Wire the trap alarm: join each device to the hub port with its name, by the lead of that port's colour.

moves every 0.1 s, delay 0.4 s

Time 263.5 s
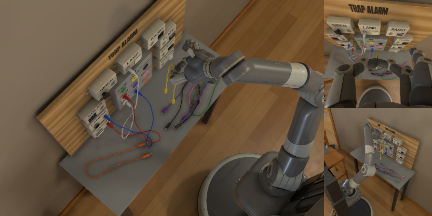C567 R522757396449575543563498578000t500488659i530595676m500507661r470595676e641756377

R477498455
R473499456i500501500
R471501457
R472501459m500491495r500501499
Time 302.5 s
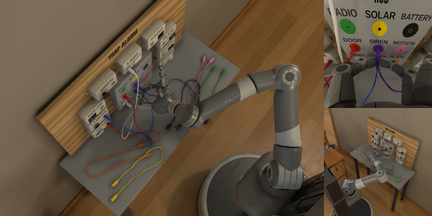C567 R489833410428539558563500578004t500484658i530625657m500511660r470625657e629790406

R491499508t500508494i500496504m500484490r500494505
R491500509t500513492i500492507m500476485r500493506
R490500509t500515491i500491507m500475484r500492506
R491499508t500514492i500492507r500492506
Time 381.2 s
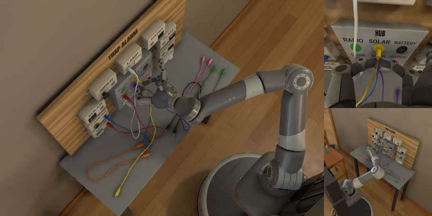C567 R489818410428539558563500578007t500483658i530624656m500513660r470624658e632773396

R494499508t500505497i500499501m500490494r500499500
R493499510t500510493i500497503m500481488r500496503
R492500509t500514491i500494505m500474483r500493506
R492500508i500492506r500493505
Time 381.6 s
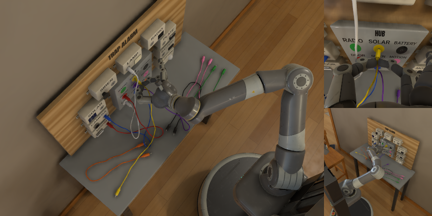C567 R489818410428539558563500578001t500486658i530624656m500510661r470624658e632774396

R491501509t500514492i500492506m500474484r500494504
R490501509i500492506r500495504e493507505
Ri500492505r500492505
R491500508i500492505
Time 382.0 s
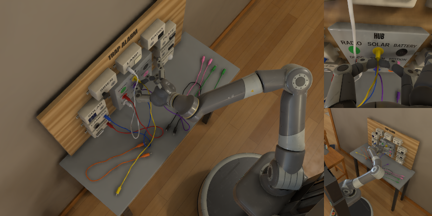C567 R487818412428539557563500578001t500487657i530622659m500511660r470616664e631774396

R493500507i500492505
R496501504i500494504r500495502
R499501502i500494504r500495502
Ri500494504r500495502
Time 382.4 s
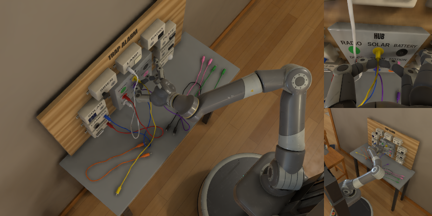C567 R487818412428539557562500578001t500487657i530612666m500511660r470609669e631775397

R498501502500500500500i500493504r500494503
Ri500493503
hold
hold
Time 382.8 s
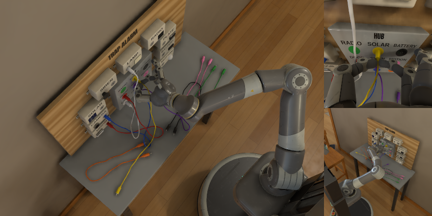C567 R487818412428539558563500578001t500486657i530603672m500510660r470601673e631774397

R499501501t500512492i500502499m500478485r500502499
Rt500504496i500514493m500490492r500514492
R500501500t500495500i500519490m500504498r500520488
Rt500492501i500522486m500509500r500521487
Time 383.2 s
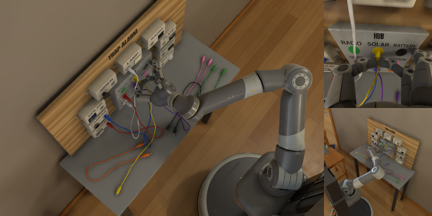C567 R488818412428539558563500578001t500486658i530595676m500510661r470595676e631774397

Rt500491502i500518487m500511501r500518487
R503499498t500494501
R512498490t500498500m500503500
R522495481e517490492
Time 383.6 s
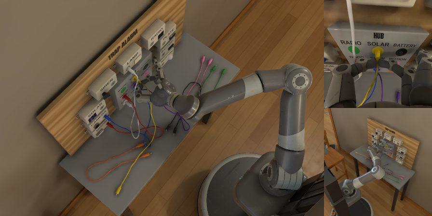C567 R488818412428539558563500578004t500484657i530610668m500511659r470611668e631774397

R532489472499500499500m500499500e526484485
R538483467498500496500e532478477
R540477462496501492500e531476471
R538476458494500488500e526478471
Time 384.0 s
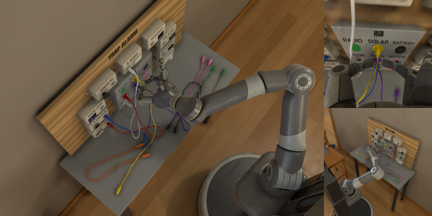C567 R491817409428539558563500578019t500478658i530624658m500520660r470623659e633773396

R533486451494497488500e520484478
R527497445496495490500e513491486
R518505441497491492500
R509509439498487493500
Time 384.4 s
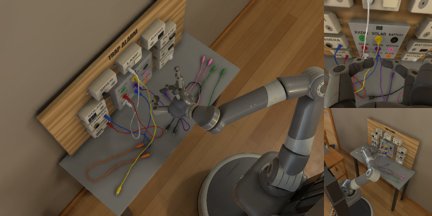C567 R508810394432547556563498578018t500478658i530624657m500520660r470623659e647765387

R497511442499483495500
R485513444500479497500
R475515448500476498500
R469516451501475499500e462517525
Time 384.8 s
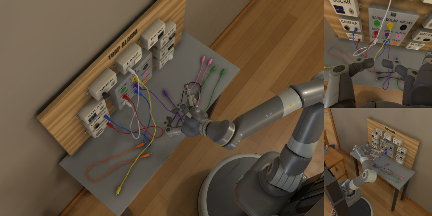C567 R519809369433558547554495584018t500478658i530624657m500519660r470623658e653761380

R466517454501473500500
R466520455500472500500
R468523459500470500500
R468526462501469500500
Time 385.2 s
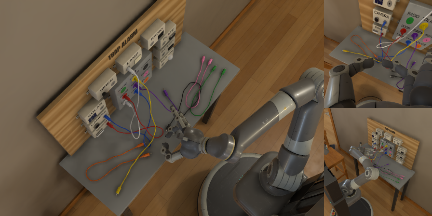C567 R511815346425561525525491596018t500478658i530624657m500519660r470623658e645762385

R469530471500469501500
R469534478500470503500
R471536487499473504500
R472537492499475503500
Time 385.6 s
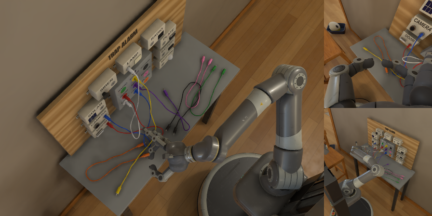C567 R497824326422562493483489598018t500478658i530624657m500519660r470623658e626774396

R472537496498477503500
R472538500498479504500e471577504
R474538503498480504500
R479533504498483503500e480554494
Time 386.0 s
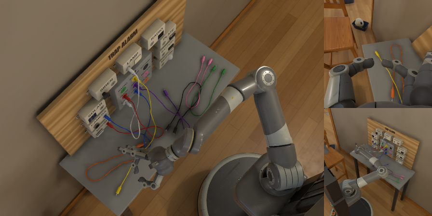C567 R485839317429560462445488582018t500478658i530624657m500519660r470623658e609801408

R485525504499488502500e486535493
R492514502499494501500e492519495
Re497506498
hold
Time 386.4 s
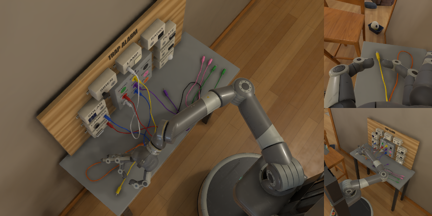C567 R473855316443555439422487561018t500478658i530624657m500519660r470623658e596833410

hold
hold
hold
R495503498501494500500
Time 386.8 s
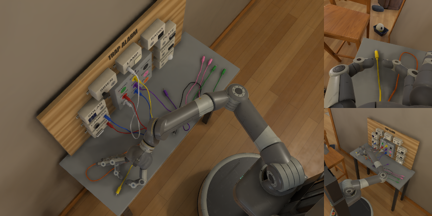C567 R470860317448554434417486554018t500478658i530624657m500519660r470623658e592843408

R491507494501488500500
R488512487500489500500
R489514483500494500500
R492514485500498500500
R495510490
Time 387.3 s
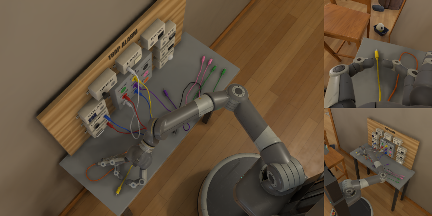C567 R470860317450554433416486552018t500478658i530624657m500519660r470623658e591843407

R498504495
hold
Rr500502498
hold
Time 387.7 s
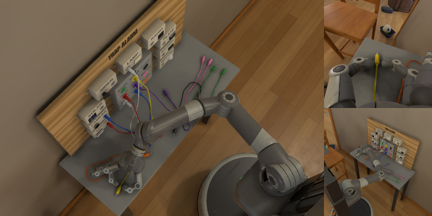C567 R465866310458554427410486542018t500478658i530624657m500519660r470623658e582848401

Rt500504500m500496500
Rt500505500m500495500r500501499
Rm500495500
Rt500504500m500495500
Rt500503500m500495500
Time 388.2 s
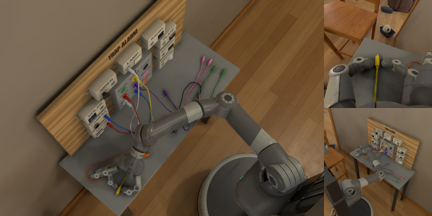C567 R465867309457554428410486542018t500478658i530624657m500519660r470624658e582848401

Rt500504500m500495500
Rt500501499m500497498
Rt500505496i500497502m500490493r500498501
Rt500509494i500493506m500483489r500495504
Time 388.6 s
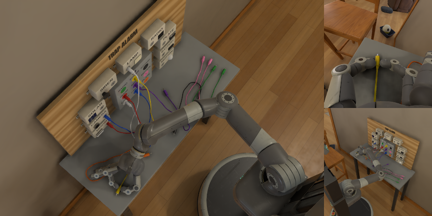C567 R465867309457554428410486542008t500483658i530624657m500514660r470623658e582848401

Rt500511493i500493506m500481488r500492507
Rt500512493i500492506r500491507
Ri500492506m500481488r500492506
Ri500492506r500491506
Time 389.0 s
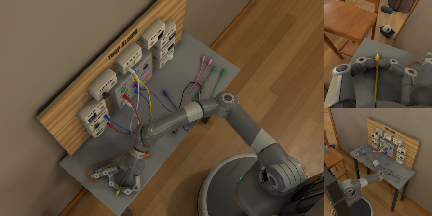C567 R465867309457554428410486542006t500483658i530623658m500513660r470622659e582848401

Ri500492505
Ri500492505r500492506
R500500499t500515491i500495503m500478486r500492505
R501488499499501498500t500518488i500494503m500472481
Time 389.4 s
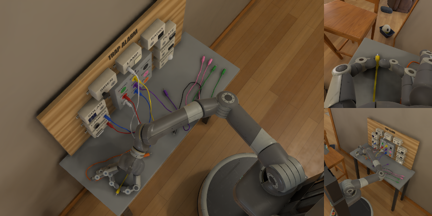C567 R465867309457554428411484542006t500483658i530614666m500512660r470617664e582848401

R502472499499504498500m500471480r500492505
R504456500499511498500i500496502m500472481r500492505
R507448501500518497500t500519488i500495502m500472480r500492505
R509453500500521497500t500520486m500471478r500493504
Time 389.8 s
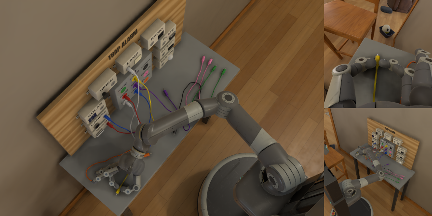C567 R465867309456554428411484542006t500483659i530605672m500512660r470614666e582848401

R509463500500521498500i500496502e519440502
R508469501500521498500i500497501r500497501e517444496
R508471501499521498500e518438490
R509473502499522499500r500498501e520433483
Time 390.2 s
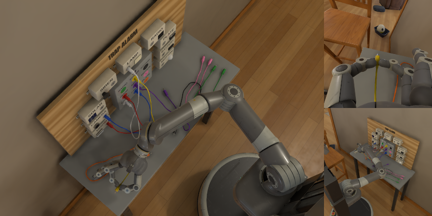C567 R466850309447556436418487556005t500484659i530599674m500512661r470603673e585830404

R509475502499522499500r500497501e519435476
R510474503499523498500e518437469
R511473505499525498500e517439463
R511473507499526498500e517442457
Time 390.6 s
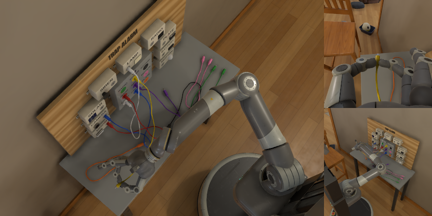C567 R469835310431557455440490579005t500484659i530594676m500512661r470598675e594803403

R512474509499527498500e517445451
R513474511499529498500e517450446
R514473516499530499500e518455443
R515473523499532500500e518461441
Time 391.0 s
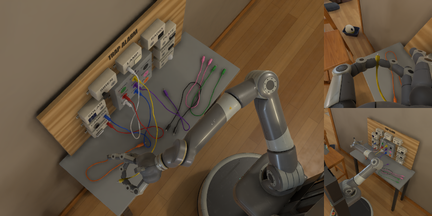C567 R474824313421559481471492595005t500484659i530594676m500512661r470595676e602775390

R515473532499532500500
R514476543499529501500
R509481553499525502500
R497489559499518503500
